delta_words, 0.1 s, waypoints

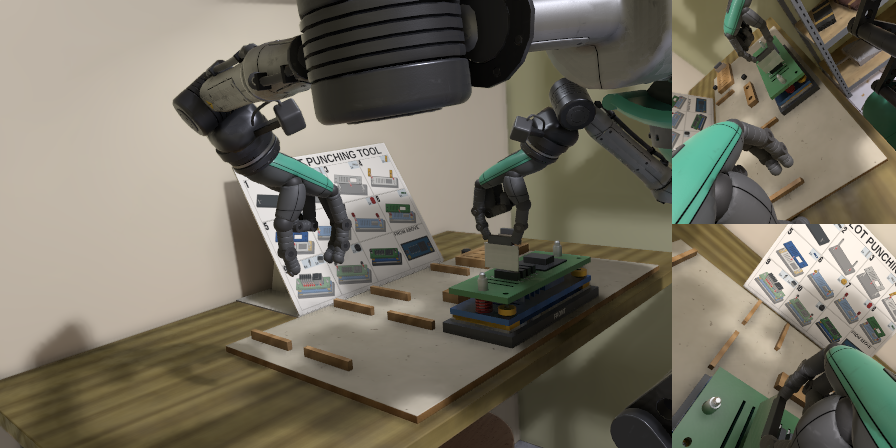R 236 218 967, -3 100 3, -69 -4 72, 23, tips 15 20 124, 15 71 125, 7 45 62, -10 43 56, -22 42 50. L -42 177 740, 0 100 0, -72 0 -69, 48, tips 15 -15 124, 23 -78 125, 7 -78 126, -10 -40 66, -21 -39 59. Base. Camera 1178, -2 18 98, 100 9 0

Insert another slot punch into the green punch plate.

R left 1 down 12 near 3 tipnear 1 close 15t501515497i502485497m500500500r500500500l500500500 L right 0 open 1t500500500i500500500m500500500r500500499l500500500 B500500500
